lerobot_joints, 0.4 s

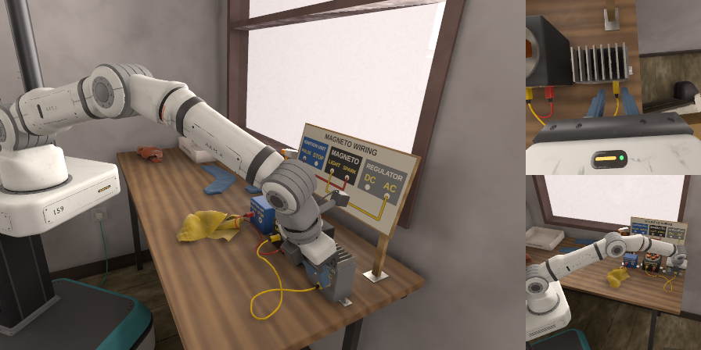R joints 10 68 47 24 55 -69, 847 -60 63, 27 29 -92, 73 -69 -1, 30. Torso joints 390. Base. Camera 863 -562 449, -25 90 -35, 96 28 5
{"j1.pos": 9.8, "j2.pos": 67.8, "j3.pos": 46.8, "j4.pos": 24.3, "j5.pos": 54.7, "j6.pos": -68.8, "grip.pos": 27, "t1.pos": 390.2, "forward.pos": 0.0, "left.pos": 0.0, "turn_left.pos": 0.0}

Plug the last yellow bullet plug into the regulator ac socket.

{"j1.pos": 8.6, "j2.pos": 50.0, "j3.pos": 76.4, "j4.pos": 26.7, "j5.pos": 40.5, "j6.pos": -64.9, "grip.pos": 27, "t1.pos": 390.1, "forward.pos": 0.0, "left.pos": 0.0, "turn_left.pos": 0.0}
